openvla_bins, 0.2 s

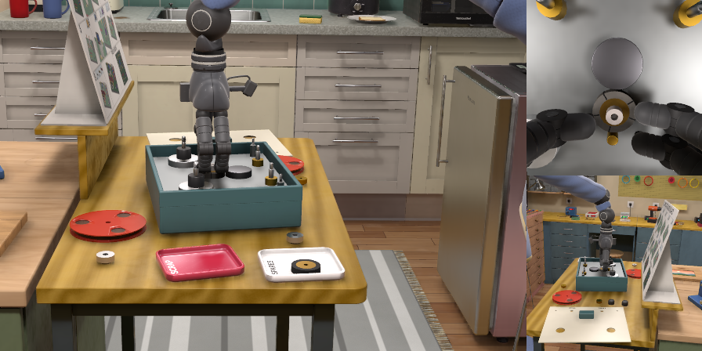R -97 -14 1562, -2 96 29, 20 29 -94, 33, tips 0 -28 159, 15 27 160, -15 27 160. Base. Camera 512, 2 -96 -29

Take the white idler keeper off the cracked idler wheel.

128 128 128 128 128 128 44 128 129 128 128 125 128 128 125 128 128 128 128
